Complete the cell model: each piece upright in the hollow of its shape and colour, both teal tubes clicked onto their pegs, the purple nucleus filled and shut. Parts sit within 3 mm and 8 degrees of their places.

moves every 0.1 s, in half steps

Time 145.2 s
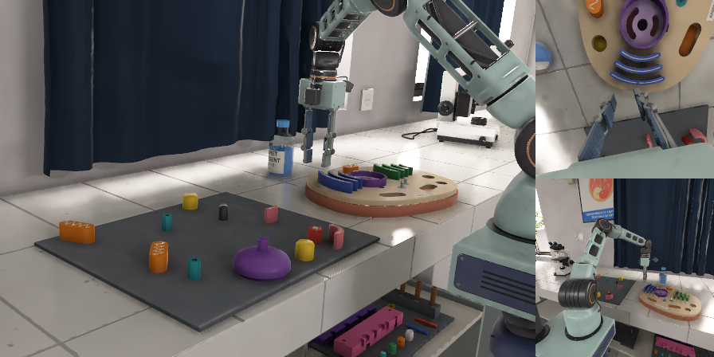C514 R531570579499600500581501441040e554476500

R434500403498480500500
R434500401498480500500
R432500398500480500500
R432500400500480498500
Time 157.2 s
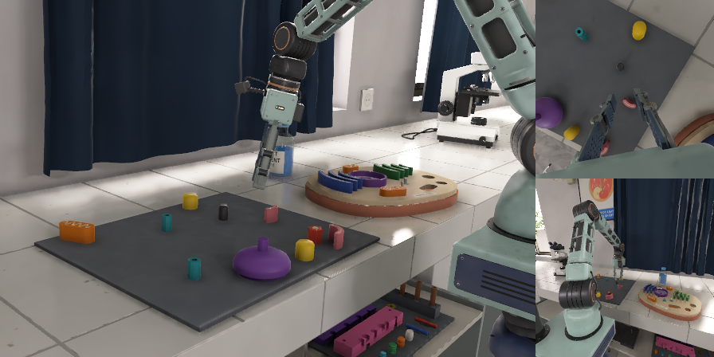C514 R497572532480598499495500600040e567460482

R389498448499514510500
R387500446501514510500
R389500448501512510500
R389500448501512510500
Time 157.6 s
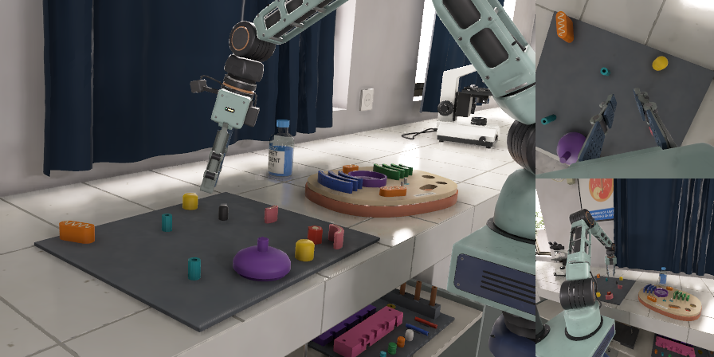C514 R472572521474596501506500600040e556467476

R389500448501512510500
R387500446501512510500
R389502448501512510500
R389506448503512510500e445564468
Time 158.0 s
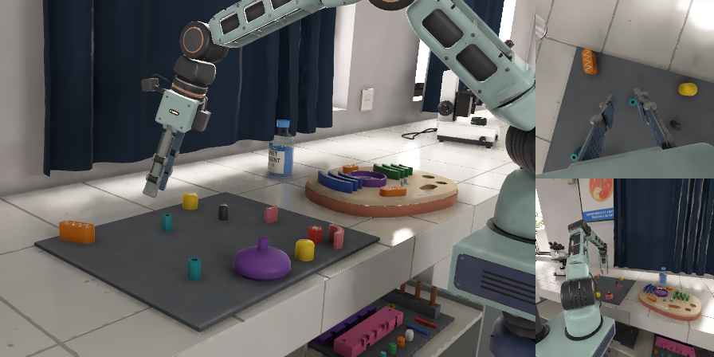C514 R447572509468595505515500599040e544478470

R391510450503512510500e447572470
R393514450503512512500e446578478
R410518460501510510500e455578487
R425522466501508508500e462574496
